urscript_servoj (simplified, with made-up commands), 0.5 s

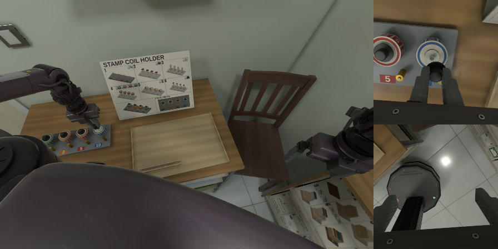R joints -36 128 37 131 -65 19 158, 372 -241 293, 0 0 -100, 0 -100 0, 110. L joints 78 94 -108 89 -60 2 -59, 316 572 98, 0 -1 -100, 58 -82 0, 16. Torso joints 849. Base. Head 22 58. Camera 118 28 726, 49 20 -85, 38 -93 0
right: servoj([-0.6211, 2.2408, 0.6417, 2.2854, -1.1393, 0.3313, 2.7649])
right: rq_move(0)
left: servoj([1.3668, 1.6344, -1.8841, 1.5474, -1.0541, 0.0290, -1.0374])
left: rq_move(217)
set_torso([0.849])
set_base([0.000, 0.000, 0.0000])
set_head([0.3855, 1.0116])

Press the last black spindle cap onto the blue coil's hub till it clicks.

right: servoj([-0.6201, 2.2398, 0.6411, 2.2865, -1.1401, 0.3311, 2.7648])
left: servoj([1.3185, 1.5734, -1.9186, 1.4564, -0.9703, 0.0644, -1.0517])
left: rq_move(255)
set_base([0.000, 0.000, -0.0002])
